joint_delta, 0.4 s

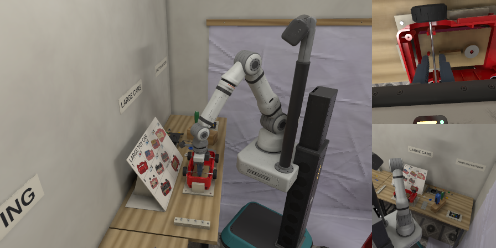R joints -68 27 118 0 35 37, 233 431 84, 0 -1 -100, 50 -86 1, 18. Torso joints 482. Camera -390 1251 867, 58 -68 -45, -76 -64 -2

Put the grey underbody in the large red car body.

R550450493506557385540
